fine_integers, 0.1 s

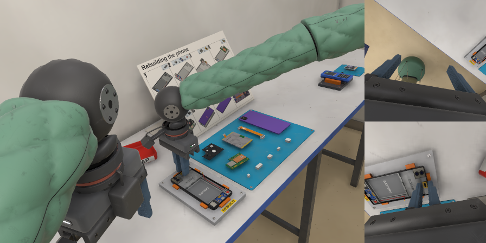R 837 -485 31, 0 0 -100, 93 -38 0, 14. L 729 -108 243, 0 0 -100, 0 -100 0, 110. Camera 516 69 569, 41 -75 -51, -91 -40 -13
83691,-48477,3121,-26051,-17485,-33,1405,72919,-10785,24300,-31395,-8,29,11000

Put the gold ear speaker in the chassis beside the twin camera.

83691,-48468,3127,-26067,-17488,-36,2405,72937,-10779,24285,-31388,-16,31,11000
